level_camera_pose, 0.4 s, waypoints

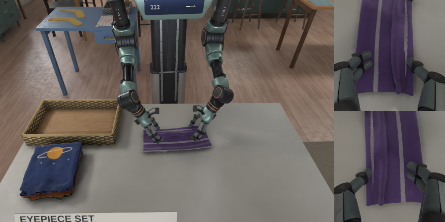R -41 837 792, 53 85 -4, 8 -10 -99, 75, tips 0 -47 145, 12 46 147, -12 46 147. L 128 836 808, -51 85 -13, -9 9 99, 76, tips 0 47 145, 12 -46 147, -12 -46 147. Base. Camera 872, 0 66 75, 100 0 0
R490709448553585496508490401075t500500500i500500500m500500500 L532709452449585487491509599076t500500500i500500500m500500500 B500500500

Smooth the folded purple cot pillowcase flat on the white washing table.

R490710448552585496508490401076 L532709452449585487491509599075 B501500500
